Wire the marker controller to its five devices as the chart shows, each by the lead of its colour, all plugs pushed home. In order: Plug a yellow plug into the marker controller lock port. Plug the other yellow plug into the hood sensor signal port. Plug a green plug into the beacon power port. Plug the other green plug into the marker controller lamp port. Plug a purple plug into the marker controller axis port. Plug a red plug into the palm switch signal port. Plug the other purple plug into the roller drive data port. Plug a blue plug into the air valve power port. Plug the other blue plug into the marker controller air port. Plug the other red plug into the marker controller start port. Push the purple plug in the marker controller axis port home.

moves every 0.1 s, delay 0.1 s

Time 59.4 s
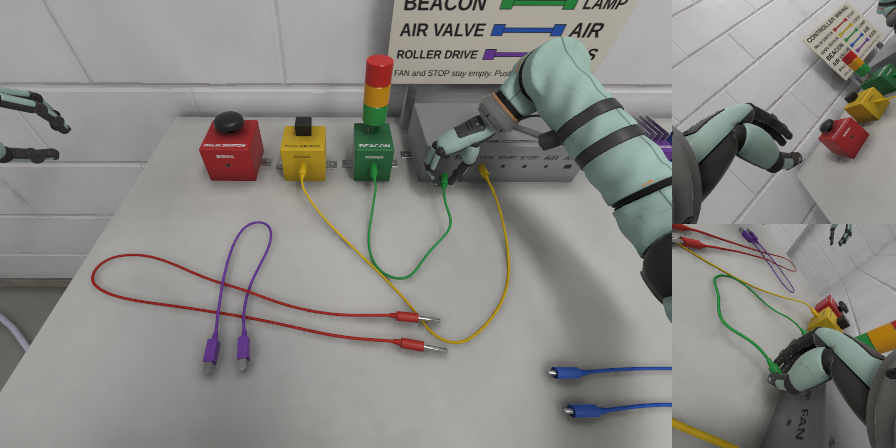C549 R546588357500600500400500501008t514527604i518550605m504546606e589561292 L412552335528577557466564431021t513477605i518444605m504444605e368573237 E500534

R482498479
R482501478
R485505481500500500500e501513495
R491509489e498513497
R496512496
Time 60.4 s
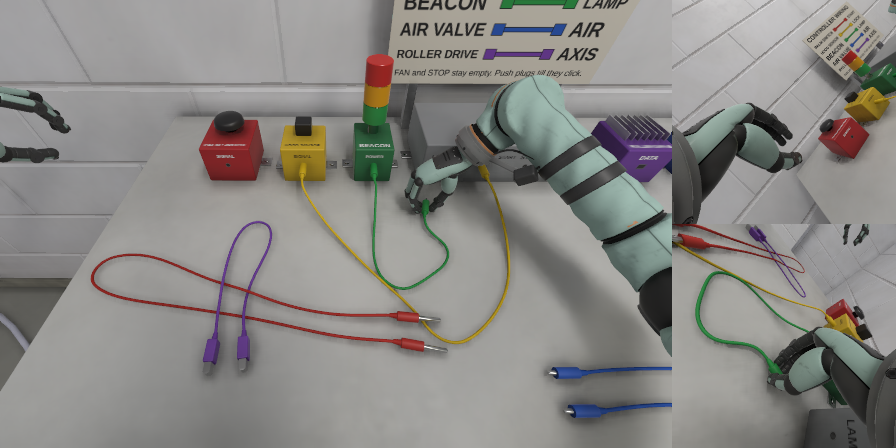C549 R537595347500600500400500501009t514526604i518550604m504546606e592570287 L412552335528577557466564431021t513477605i518444605m504444605e368573237 E500534

Rt500499500i500503501m500502500
Rt500498500i500503500m500502500
Ri500501500
R501498499i500499500
Ri500499500m500503499
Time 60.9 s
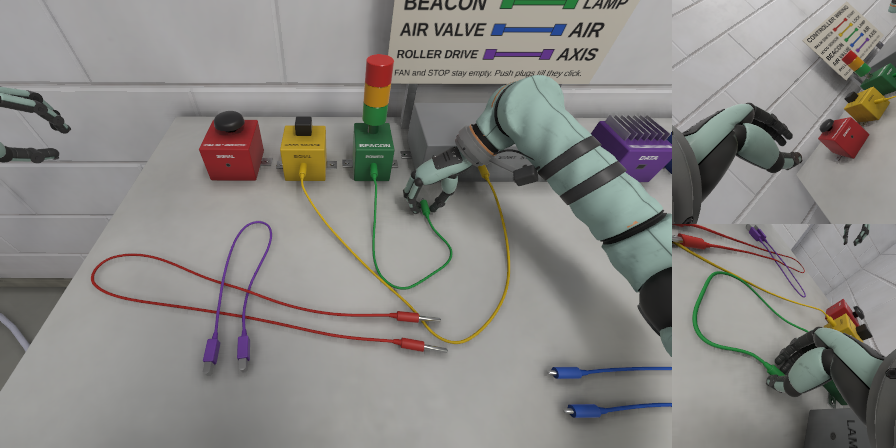C549 R537595347500600500400500501015t514524604i518553605m504549606e592570287 L412552335528577557466564431021t513477605i518444605m504444605e368573237 E500534

R501499499t499501500i500501500m500506499
R501500499t499502501i500499501m500496500
Rt499504500i500497500m500495500
Rt500505500i500496500
Rt500502500i500495500m500499500
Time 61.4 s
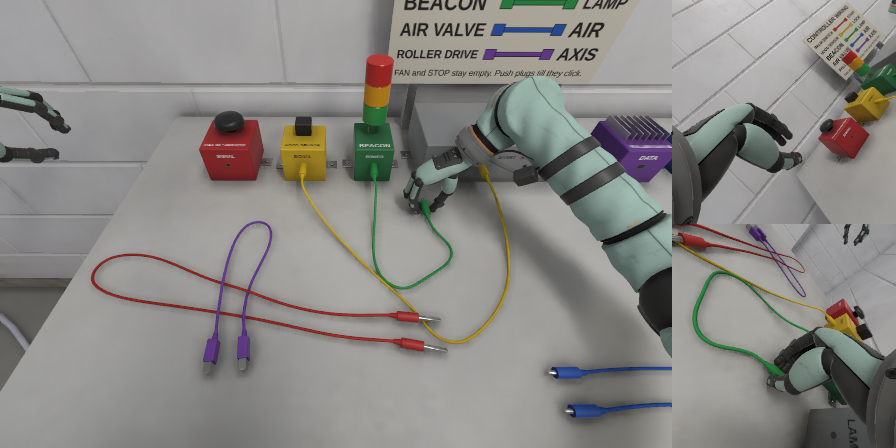C549 R537596347500600500400500501012t513525605i518551605m504549606e592571287 L412552335528577557466564431021t513477605i518444605m504444605e368573237 E500534

hold
hold
Rt500507498i500498499m500497499
Rt501511497i499496498m500496498
Rt501515495i499494497m500495497
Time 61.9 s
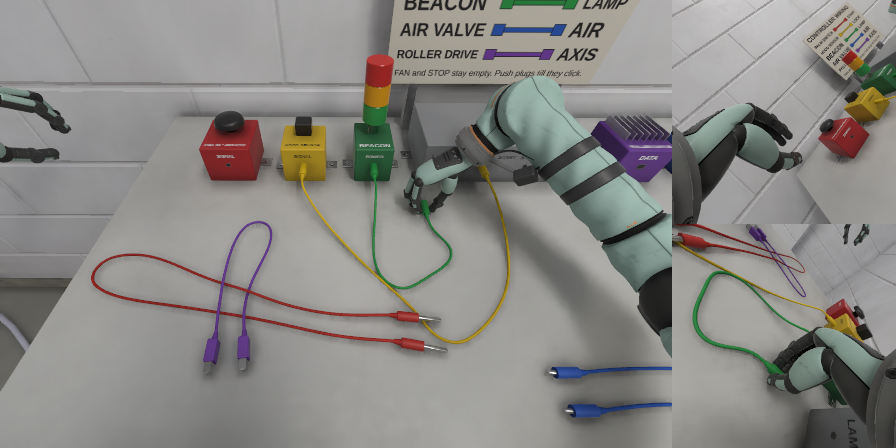C549 R537596348500600500400500501009t513526605i518549605m504548606e592571287 L412552335528577557466564431021t513477605i518444605m504444605e368573237 E500534

Rt501513496i499493497
R500499498m500495498
hold
R501499499
R501497499
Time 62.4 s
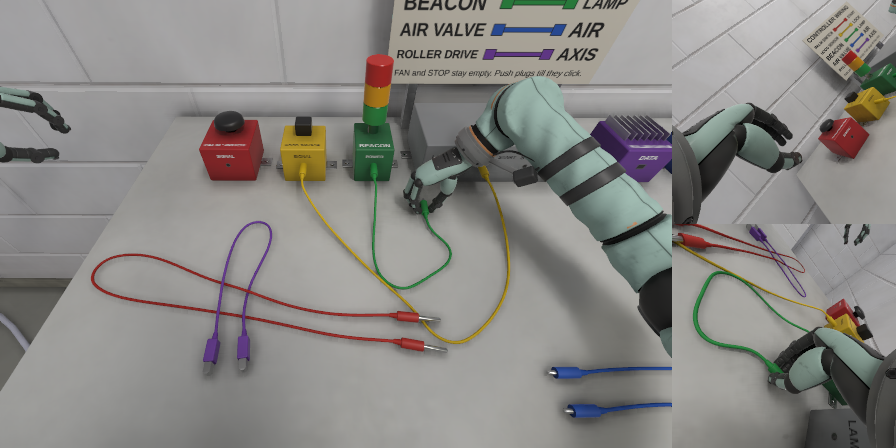C549 R537596347500600500400500501008t513528604i517549605m503548605e592571287 L412552335528577557466564431021t513477605i518444605m504444605e368573237 E500534

R501487499
R502477500
R507476504
R513483509
R517492512
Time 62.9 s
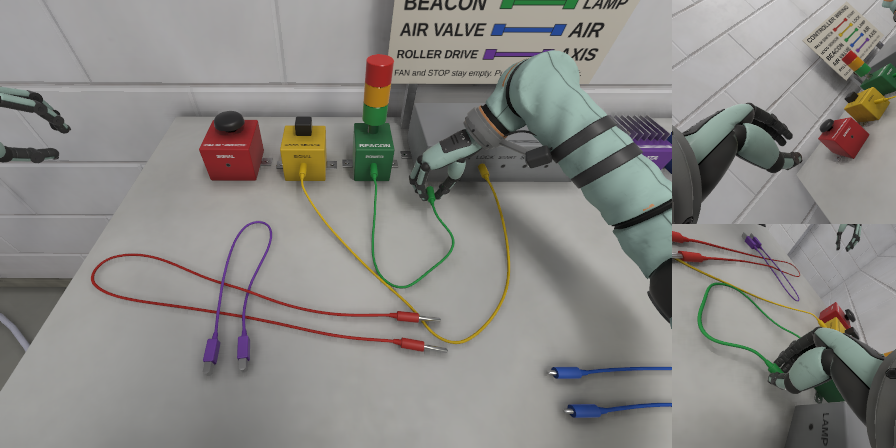C549 R539588349500600500400500501008t513528604i517549605m503548605e592566288 L412552335528577557466564431021t513477605i518444605m504444605e368573237 E500534

R518499513
R513501514500500500500
R507500512
R503499506
R501498501t500512496
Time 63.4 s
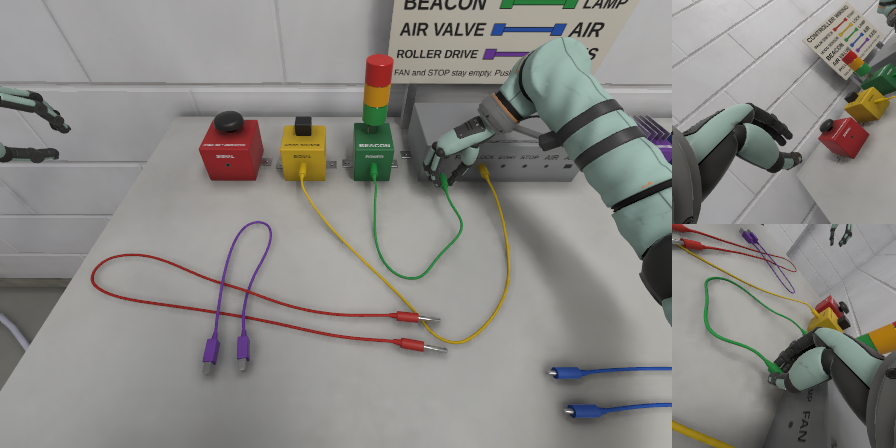C549 R546588356500600499400500501008t513528604i517549605m503548605e589562291 L412552335528577557466564431021t513477605i518444605m504444605e368573237 E500534

hold
hold
R501498502500498500500
R500498505500496500500
R499498506501495500500
R500497506501496500500
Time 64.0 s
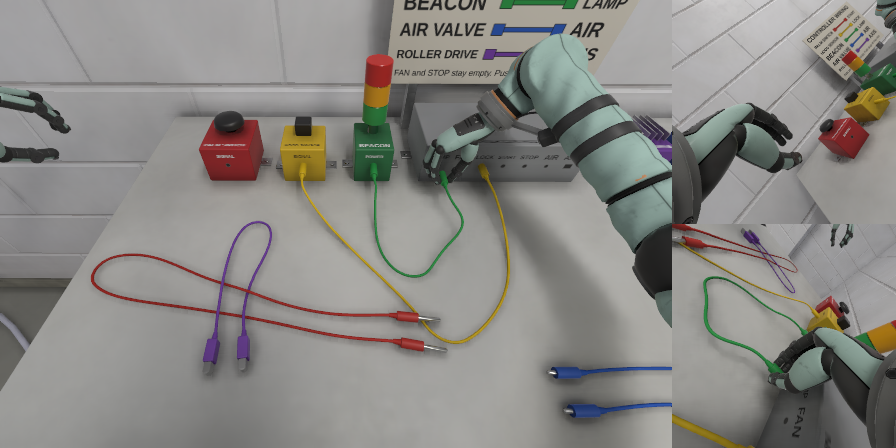C549 R546587358500600500400500498008t513528604i517549605m503548605e586560293 L412552335528577557466564431021t513477605i518444605m504444605e368573237 E500534

R500497505
R501499504
R501499503
R501499503
R501499502t498512496
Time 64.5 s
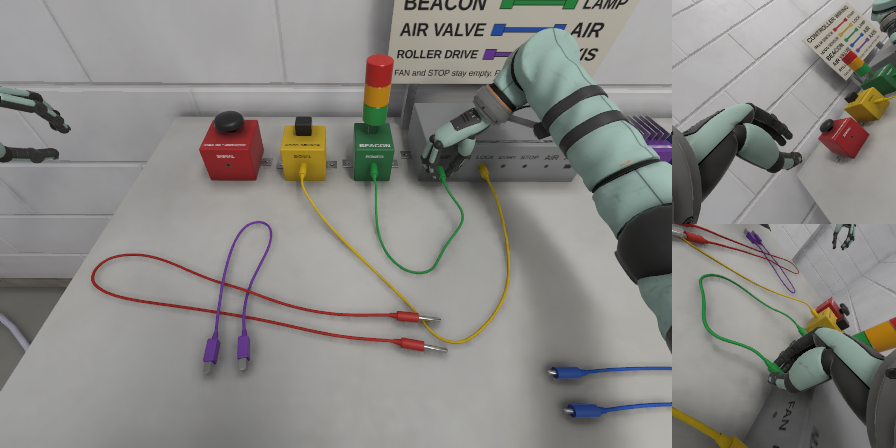C549 R546587361500600500400500494008t513528604i517549605m503548606e582558295 L412552335528577557466564431021t513477605i518444605m504444605e368573237 E500534

hold
hold
R501499501t499519493i500487495m500492496
R501499501t500527488i499482492m501489495
R502498501t500527487m501489494
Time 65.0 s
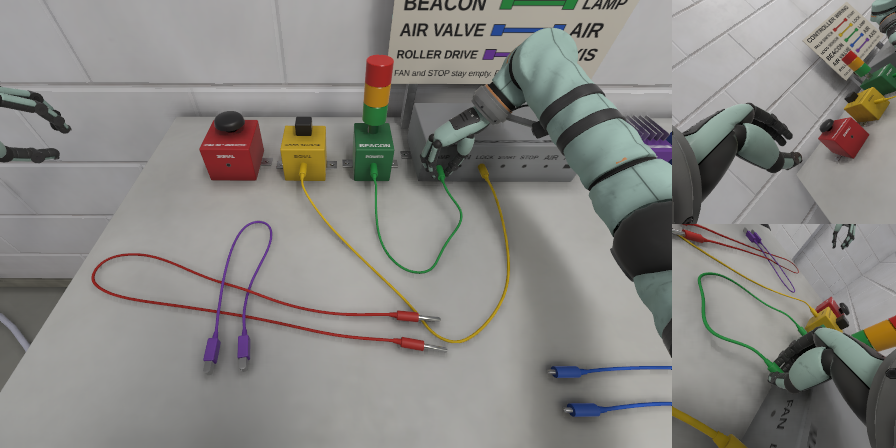C549 R545587362500600500400500494007t514528604i518549605m503548605e580557296 L412552335528577557466564431021t513477605i518444605m504444605e368573238 E500534

R502498502t500528487
R501499503i494486493
R501499504
R501499507
R502500508i500482491m500488494
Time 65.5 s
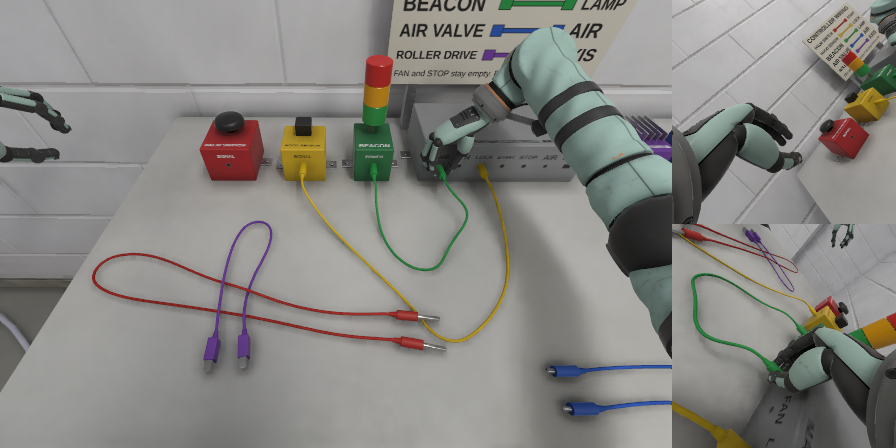C548 R546587364500600500400500494006t515529604i517548605m504549605e579556298 L412552335528577558466564431021t513477605i518444605m504444605e368573238 E500534

hold
Rt500527487i501482492m499489495
hold
hold
R502500502500500500500
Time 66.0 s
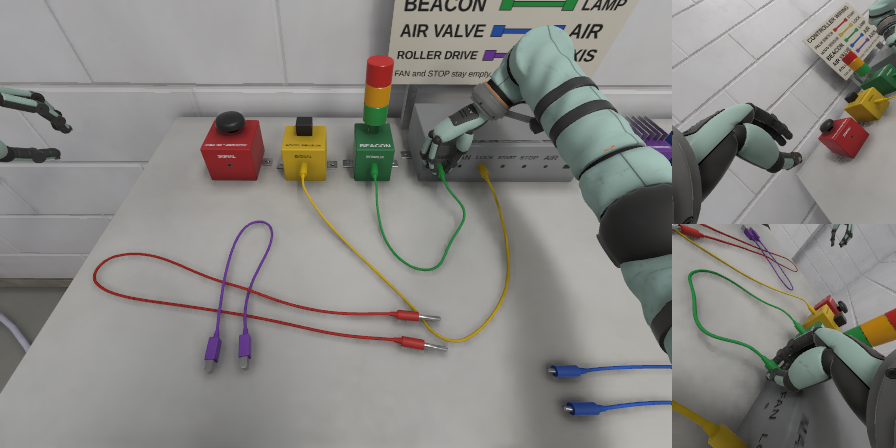C548 R546587365500600500400500494006t518529604i522548605m504549606e576554299 L412552335528577557466564431021t513477605i518444605m504444605e368573238 E500534

R502500502
Rt499520492i494487495m500492497
R501499501t499506498i498497499m500498499
R501499499t500499500i501500500m500501500
R500499498t500499500i502501500m500501500
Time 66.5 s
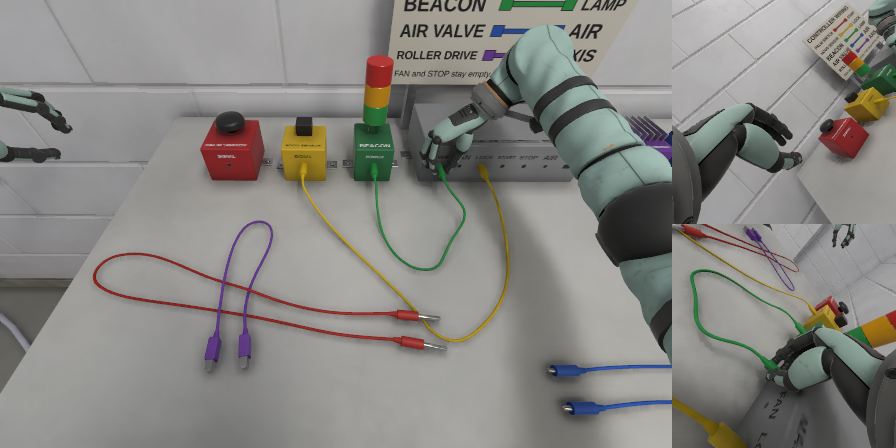C548 R546587365500600501400500493007t518529604i522549605m505549606e576554299 L412552335528577557466564431021t513477605i518444605m504444605e368573238 E500534

R499499497t500498500i501501500m500502500
Rt499498500i501502500m500503500
Rt498495500i500506500m499508500
Rt495495500i497506500m499508500
Rt496498500i496504500m499507500
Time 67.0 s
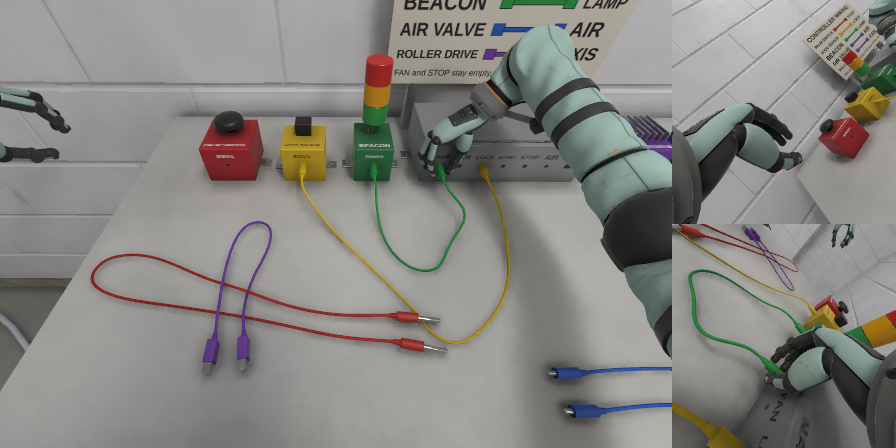C549 R545587364500600500400500494015t518524605i524552605m505552605e577555297 L412552335528577557466564431021t513477605i518444605m504444605e368573237 E500534

Rm499504500
Ri497500500
R501498497t499500500
Rt499500500i498500500m499500500
Rm499498500
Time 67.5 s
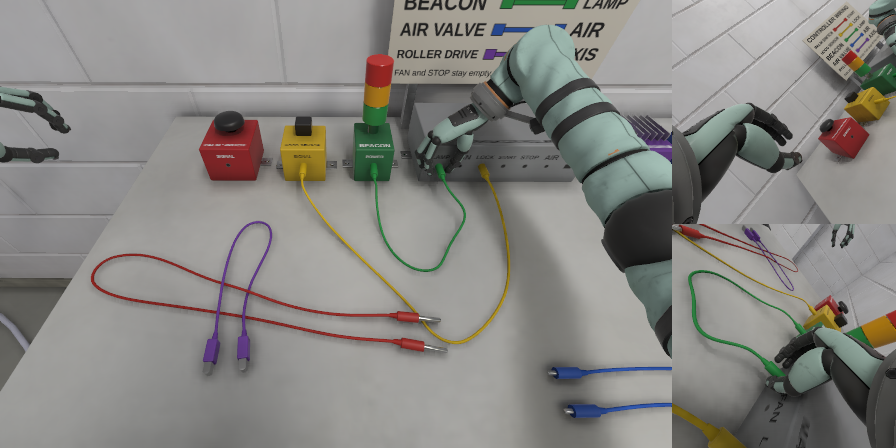C549 R545587364500600500400500494022t514522605i519556605m503559605e578555297 L412552335528577557466564431021t513477605i518444605m504444605e368573237 E500534

Rm500497500
hold
Rm501497500
hold
Re501492501
Rm500500499e504488500
Rm500501500e503488500
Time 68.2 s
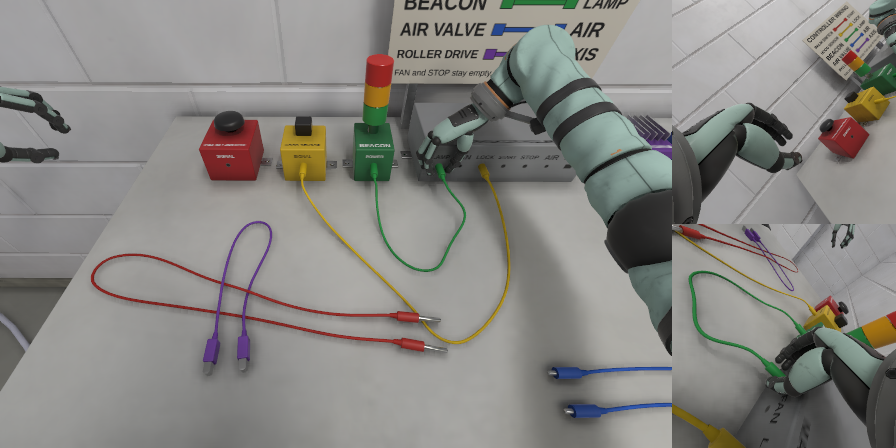C549 R545587364500600500400500494021t513522605i518556605m504555606e579554297 L412552335528577557466564431021t513477605i518444605m504444605e368573237 E500534

hold
Re499494501
R501499498
hold
hold
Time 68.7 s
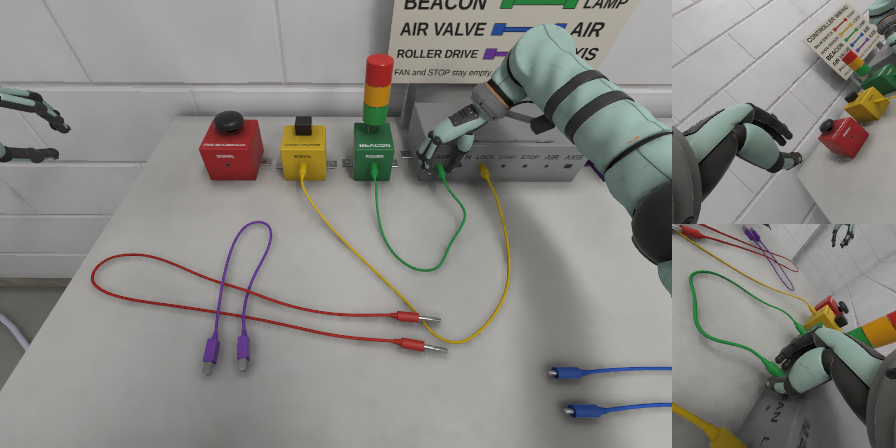C549 R546587364500600500400500494021t513522605i518556605m504556605e581550297 L412552335528577557466564431021t513477605i518444605m504444605e368573237 E500534

R501487494 L510504490497506501500
R501475488 L519510482493512502500
R504472476500503502500 L522511478491515502500
R508474467500506504500 L522511478491515503500
R514479470500509506500 L523511479491515504500
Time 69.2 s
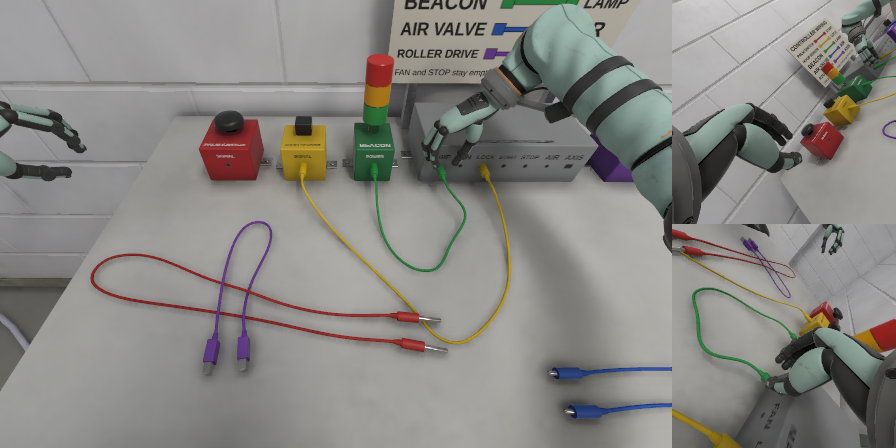C549 R546581360500600501400500494021t513522605i518556605m504556605e589548293 L417555329533581549457559432021t513477605i518444605m504444605e367571235 E500534

R518484479499512508500 L523511479491516504500
R519487487499514510500 L522512480491516504500
R519488490500515510500 L522513480491515505500
R520489490501515509500 L522512479491515505500
R520489489502515509500 L522511478492515505500
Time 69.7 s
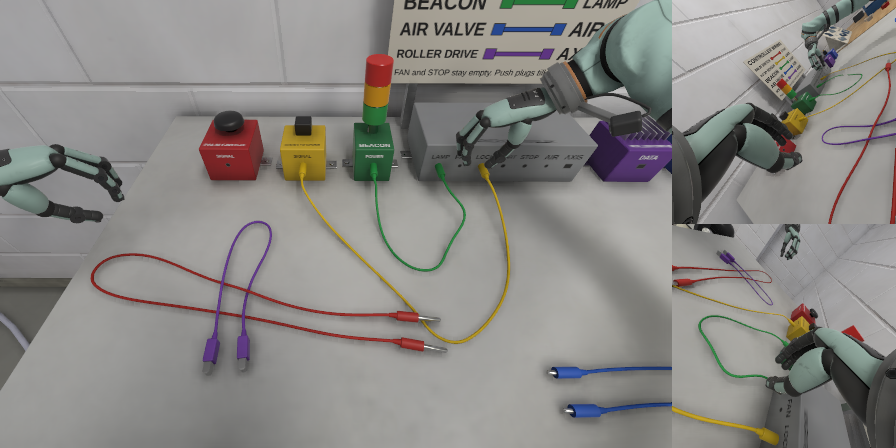C549 R554571348486599503403485519021t513522605i518556605m504556605e609549279 L430564317537590522432542440021t513477605i518444605m504444605e366566237 E500534

R520489490503515509500 L523511479493515506500
R519489490503515509500 L523512479493515507500
R519489490503514509500e520495471 L522512479493515507500e504494518
R519489490504514508500 L522512479493515506500
R519489490504515508500 L523512479494515507500
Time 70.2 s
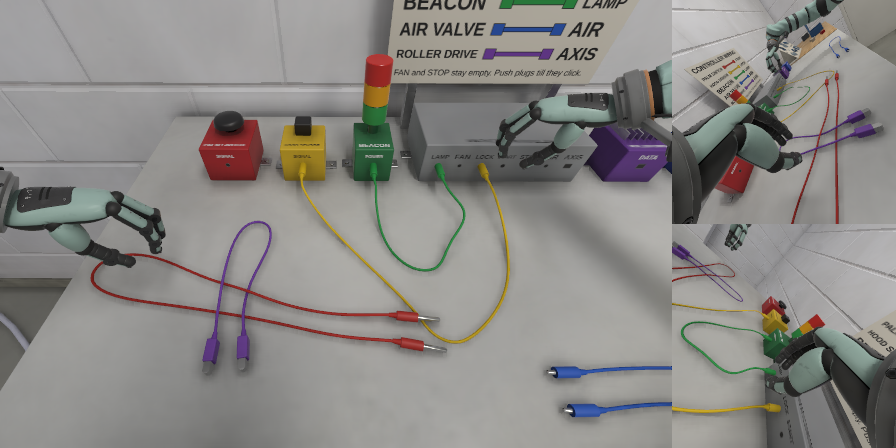C549 R564565344472595515416468544021t513522605i518556605m504556605e622548263 L442572305528596499413525458021t513477605i518444605m504444605e366561244 E500534

R518489489504515508500 L523512479494515508500
R518489489505514507500 L523512478495515508500
R518489489506514507500 L523512479495515507500
R518489489506515506500 L523512479496514508500
R518489489506515506500e504477469 L521511480497513508500
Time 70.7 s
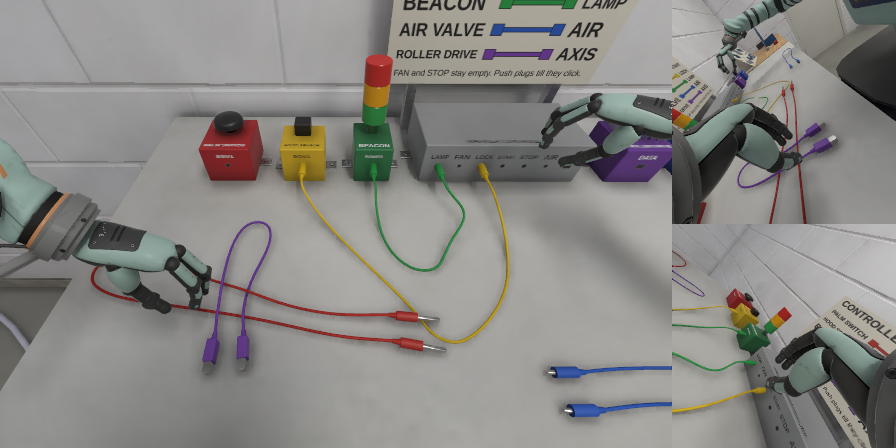C549 R574560339466588533436453561021t513522605i518556605m504556605e629541244 L454579293511598483402508483021t513477605i518444605m504444605e371560257 E500534

R517490490507514506500e502482472 L512506487498509505500
R516491490507514505500e502492475 L503501495499503501500
R516491488506514504500e503501475
R516490488507514504500
R510492491505509503500
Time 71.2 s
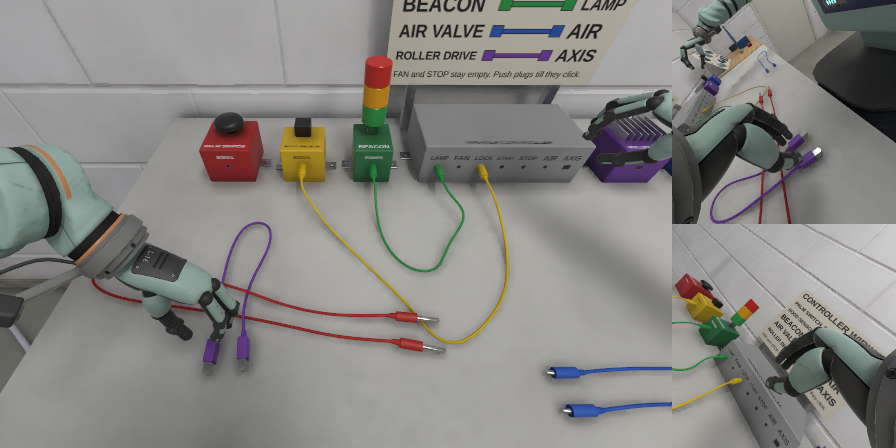C549 R584555335469580552460440569021t513522605i518556605m504556605e631534228 L460583288501598479400500496021t513477605i518444605m504444605e375561264 E500534

R503495496502503501500 L500498500
R500498499
hold
hold
Re500503503
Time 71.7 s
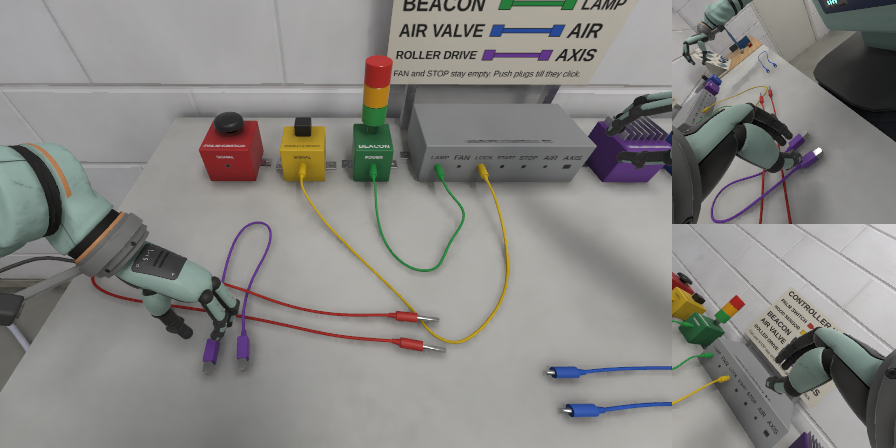C549 R587553333472576558467436569021t513522605i518556605m504556605e631534223 L460583288501598478400500496021t513477605i518444605m504444605e375561264 E500534

Re502513503
Re503523505
Re503530506
Re501537507 Le501502501
Re499543510
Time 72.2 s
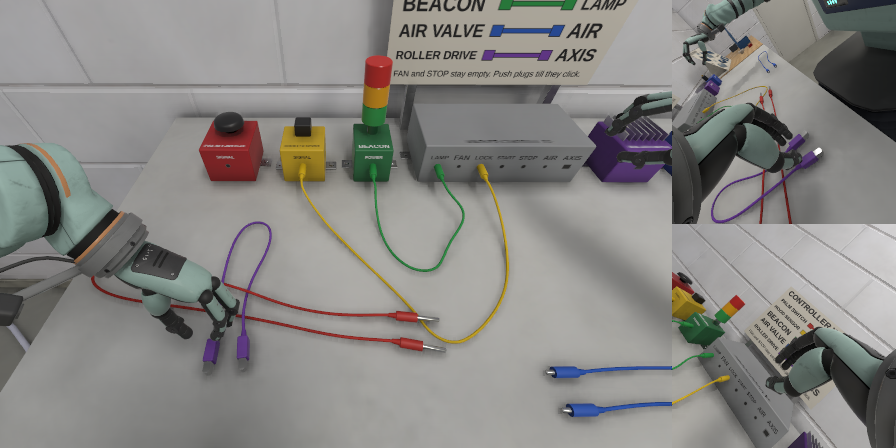C549 R587553333472577558467436569021t513522605i518556605m504556605e633543224 L460583288501598479400500495021t513477605i518444605m504444605e375561265 E500534

Re495547515
Re491549517
Re487549520
Re488534516
hold
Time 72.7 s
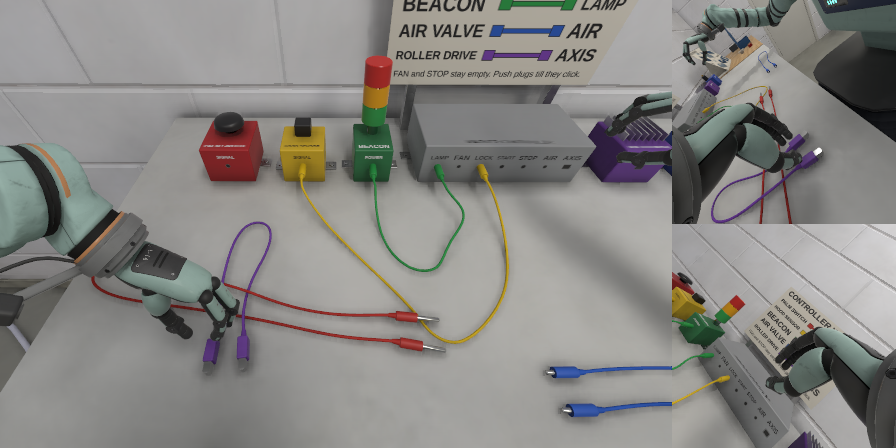C549 R587553333472576558467435569021t513522605i518556605m504556605e629569232 L460583288501598479400500495021t513477605i518444605m504444605e375561265 E500534

hold
hold
hold
L499516499t500499500i500499500
L498531498i500500501
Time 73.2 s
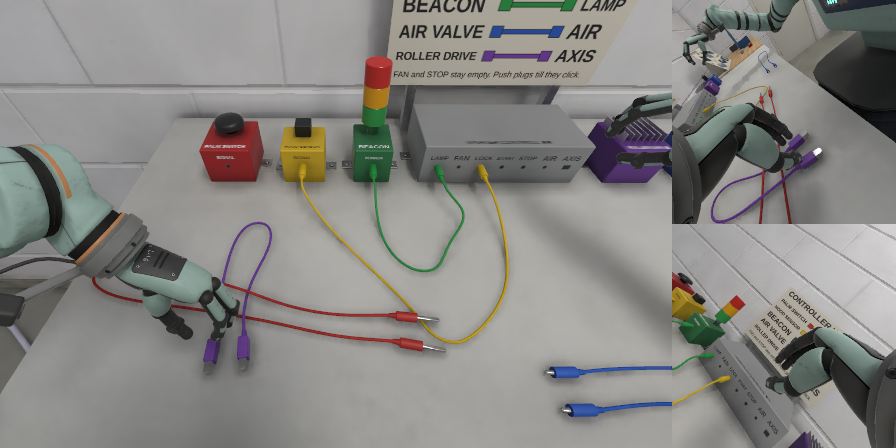C548 R586553333472576558467436569021t513522605i518556605m504556605e628572234 L460583288501598479400500495021t513477605i518444605m504444605e375561265 E500534

L498529498500501500500
L499520499t499500500i500501500
L499509499500500500500
L499506499t500497500i500505500m500502501
L499506499t500495500i500505500m500503501
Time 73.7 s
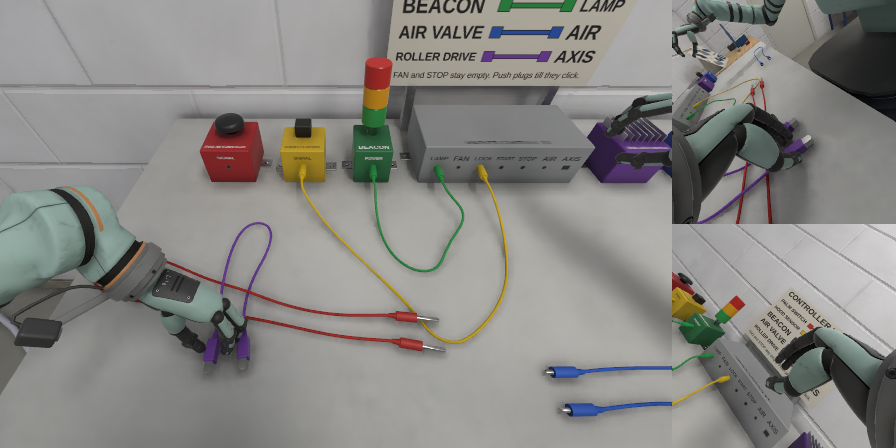C548 R586553334472576558467435569021t513522605i518556605m504556605e628572234 L459594288502598479400501496019t513477605i518444606m504445604e375569261 E500534

Lt500495500i500506500
Lt500495500i500507500m499502502
Lt499500500i500506500m499495502
Lt500495499i500503499m499496502
Lt501487496i499505497m500496501
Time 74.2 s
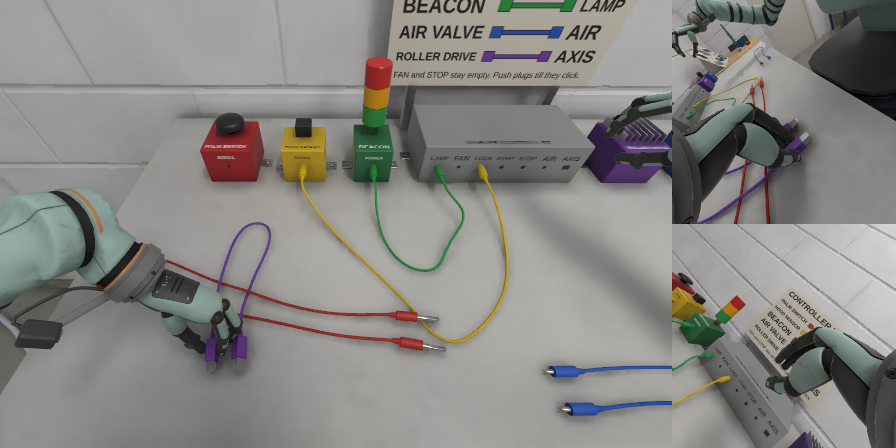C548 R587553334472576558467436569021t513522605i518556605m504556605e628572234 L459595288502598479400502496009t513475605i518452606m504454603e375569261 E500534

Lt501481493i499507496m500497501
Lt501480493i499509496m499500500
Lt501484494m500504498
Lt501485495i500511496m500505498
hold
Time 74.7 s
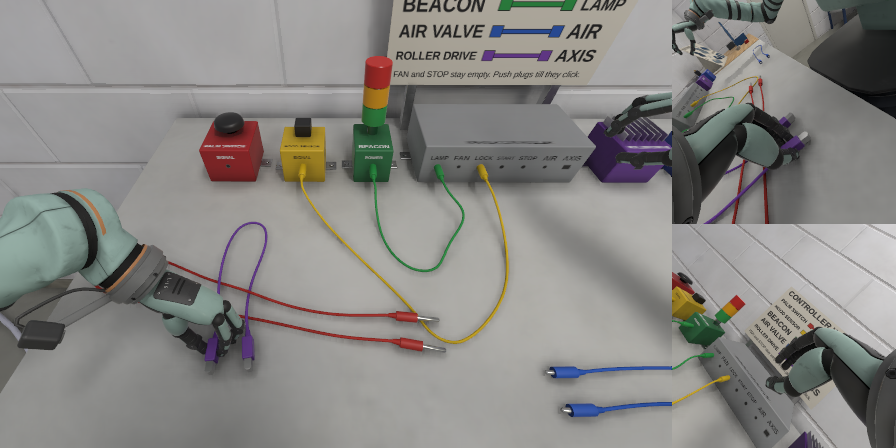C548 R586553334472576558467436569021t513522605i518556605m504556605e628572234 L459596288501598478400500496008t513471604i517451605m503450604e375569261 E500534

hold
L499485499
L499472499500498501500e501485509
L501470504500491504500t501490497i498507498m500503499
L501475510500483508500t502488496i498508497m500504498
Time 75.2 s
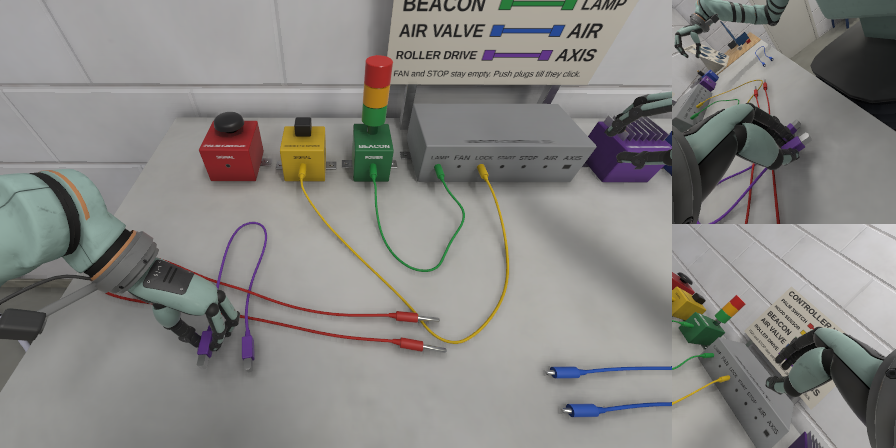C549 R587553333472576558467436569021t513522605i518556605m504556605e628572233 L459588288500598478400499493008t512472604i519452605m503451604e375565262 E500534

L501484513499478511500t502490497i499507497
L502492514498475512500
L502496515497474511500t502489496i500508497
L501497516496474511500t502487496i499509497
L501498516494474511500t502485495i499510497m501505498
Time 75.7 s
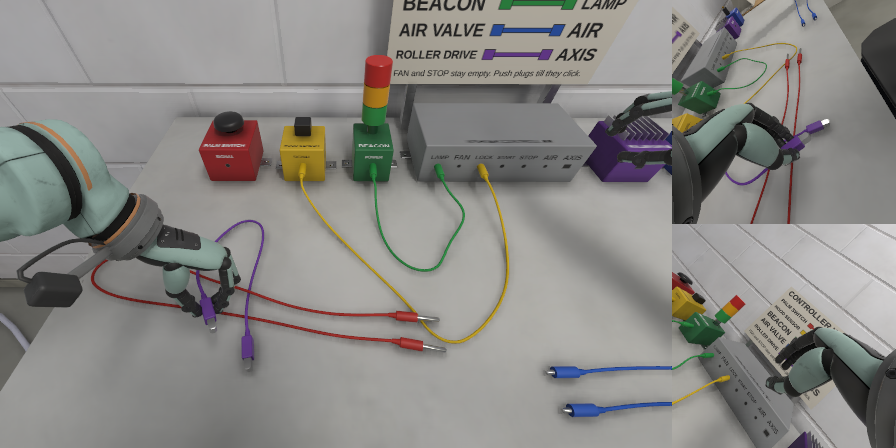C549 R586553333472576558467436569021t513522605i518556605m504556605e628572233 L460582296490595472415477452008t513472604i518451605m503451604e377552270 E500534

L501498516493474510500
L501498516493474509500i500511496
L500498516492474508500
L500498516491474507500
L500498516490474507500
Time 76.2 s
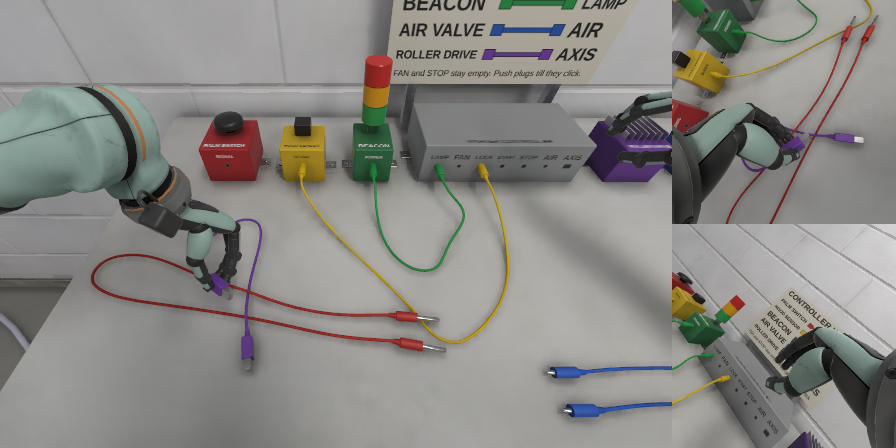C549 R586553333472576558467436569021t513522605i518556605m504556605e628572233 L460582305492588453453455424008t513472604i518452605m504451604e384543278 E500534

L499498516489475506500
L499498515489475504500t502487495i499509496m500505497e511495510
L499498515489474502500t501488496i499508497
L498498515489474501500t501489497i499507498
L498498515488475500500t502487496i499508497
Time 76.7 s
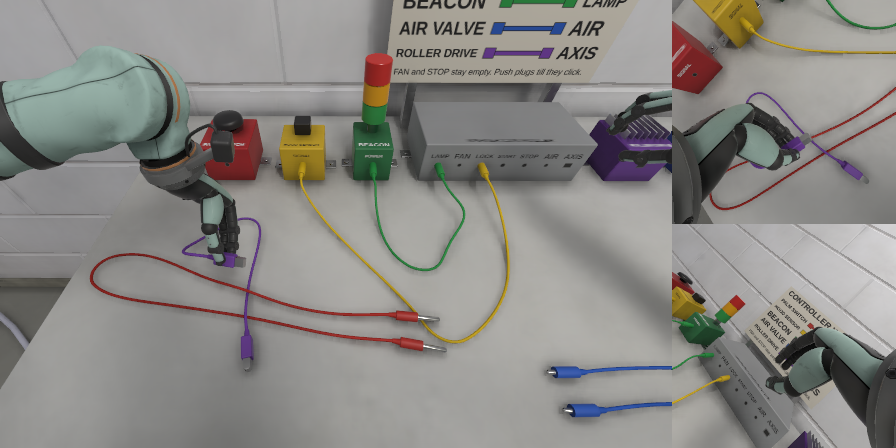C549 R586552333472576558467436569021t513522605i518556605m504556605e628572233 L461581312510576436493437423008t513472604i518452605m504451604e390537284 E500534

L498499515488475499500t502485495i499509496
L498499515489474498500t502484495i499510496m500505498
L498499514489474497500
L498499513489474495500i499509497
L498499513490474494500
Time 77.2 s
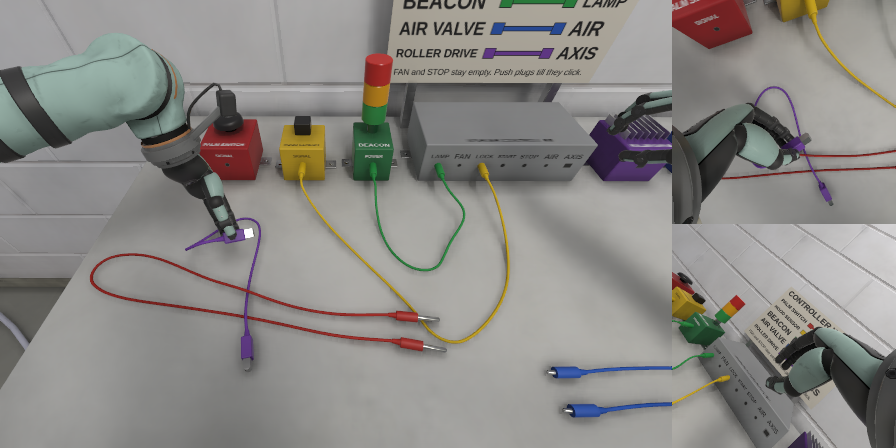C549 R586552333472576558467436569021t513522605i518556605m504556605e628572233 L462580322549558435526419448008t513472604i518452605m504451604e392535285 E500534

L497499513491475493500
L497499513491475492500
L498499512492474490500
L499499512493474490500t502486495m500506497
L499499512494474489500
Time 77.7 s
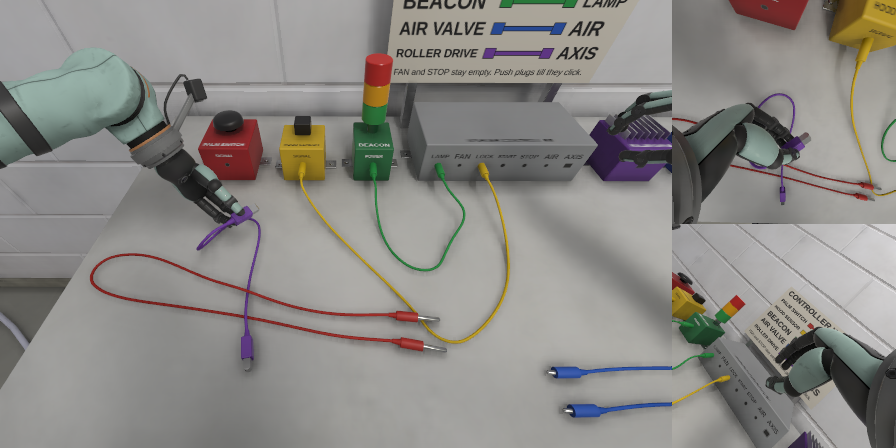C549 R586552333472576558467436569021t513522605i518556605m504556605e628572233 L462580330583538459531408478008t513472604i517451606m504451604e389538283 E500534

L499499512495474488500t502487496
L499499511496474488500t502486495i500510496
L499499510498474488500m500506497
L500499510499474488500
L501499510500476488500
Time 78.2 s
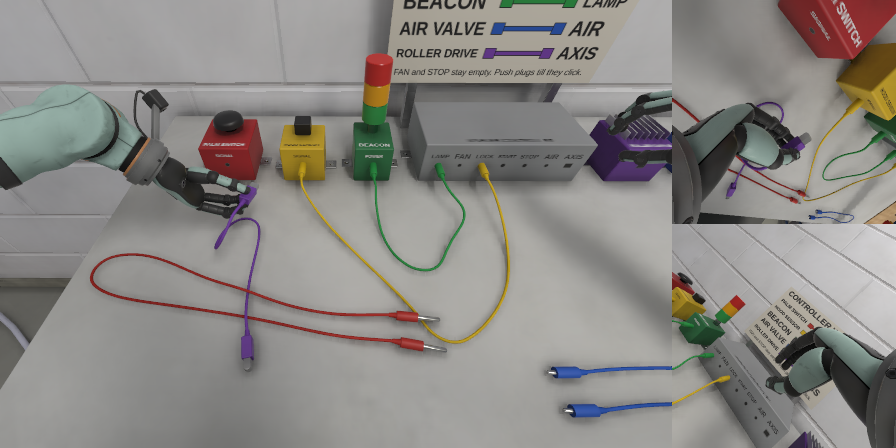C549 R586552333472576558467436569021t513522605i518556605m504556605e628572233 L463579339599516503516401498008t513472604i518452605m504451603e382541276 E500534

L500499506500485492500
hold
Lt501490497i499506498m500504498
hold
hold
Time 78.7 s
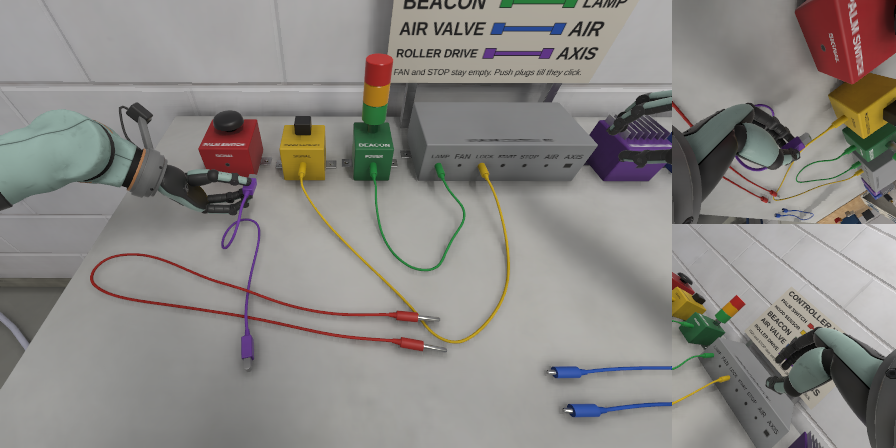C549 R586552333472576558467436569021t513522605i518556605m504556605e628572233 L463579342598507521507400501008t513472605i518452605m504451603e379542272 E500534

B500496500
L500498499 B500489500
B500480500
B500472500
B500465500
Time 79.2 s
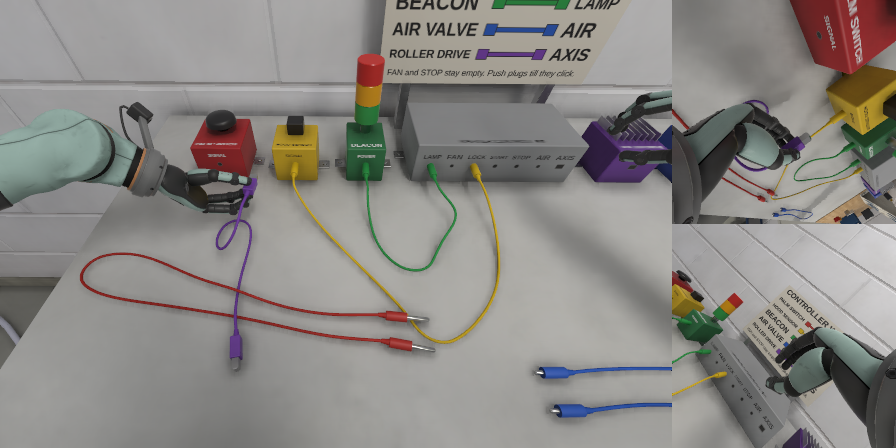C549 R587552333473577558467436569021t513522605i518556605m504556605e628572233 L464579342598506520506400500008t513472604i518451605m504451603e379542273 E500534

B500458501
B500451501
B500446500
B500441500
B500436501
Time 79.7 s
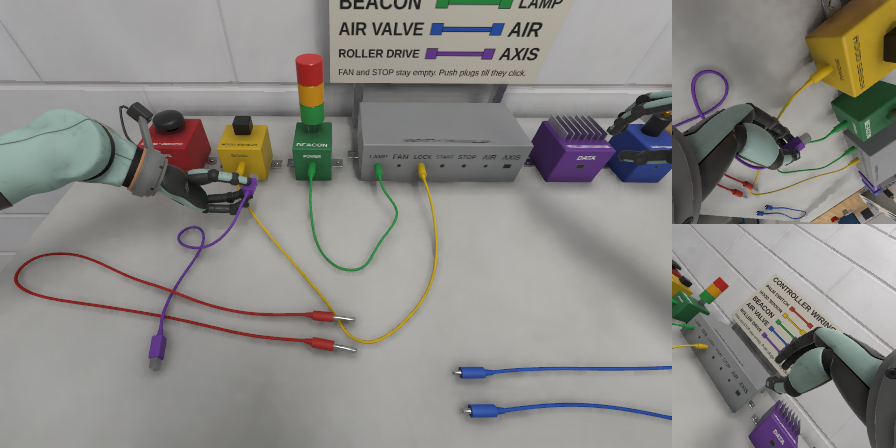C549 R587552333472577558467436569021t513522605i518556605m504556605e625572233 L463579342598506520506400500008t513472605i518451605m504451603e376542272 E500534

B500434501
B500431500
B500430500
B500430501
B501431501
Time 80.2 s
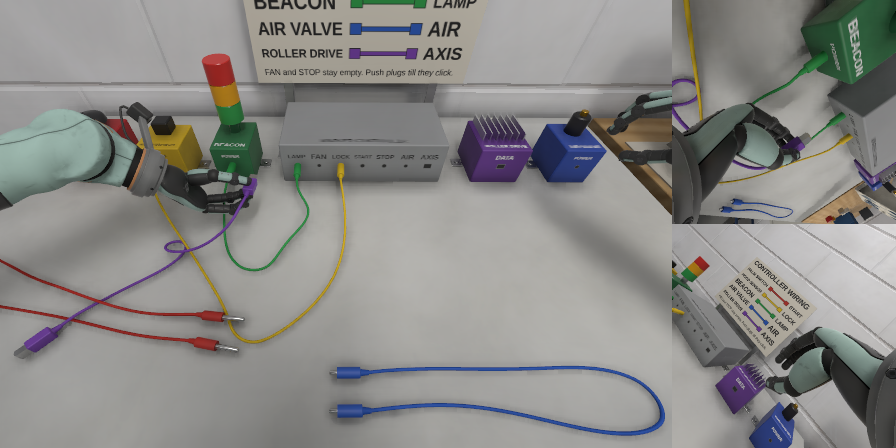C549 R586552333472576558467436569021t513522605i518556605m504556605e624572233 L463579342598507520507400500008t513472604i518451605m504451603e375542273 E500534

B501433500
B500435500
B500439500
B500443500
B500449501
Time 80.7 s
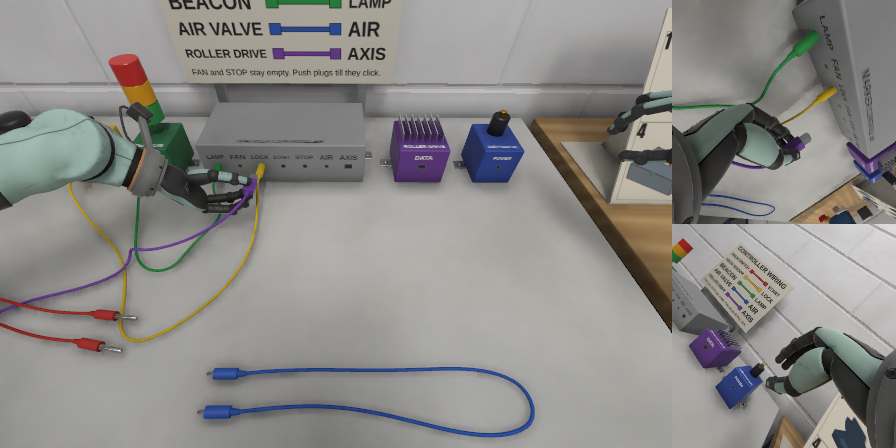C549 R586552333472576558467435569021t513522605i518556605m504556605e624572233 L463579342598507520507400500008t513472604i518451605m504451603e375542272 E500534

B500455501
B500461500
B500468500
B500476500
B500485500
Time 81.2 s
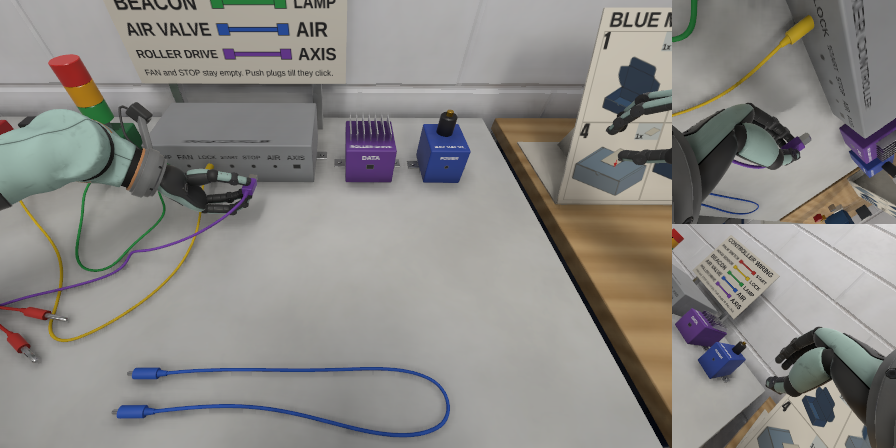C549 R586552333472576558467435569021t513522605i518556605m504556605e626572233 L463579342598507520507400500008t513472605i518451605m504451603e376542272 E500534

B500493500
hold
hold
hold
hold
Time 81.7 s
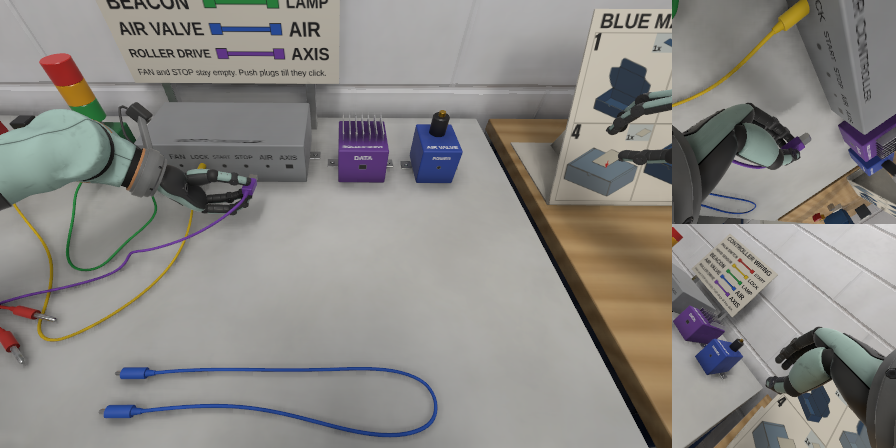C549 R586552333472577558467436569021t513522605i518556605m504556605e628572233 L463579342598507520507400500008t513472604i518451605m504451603e379542272 E500534

hold
hold
hold
L515503504
L530507511
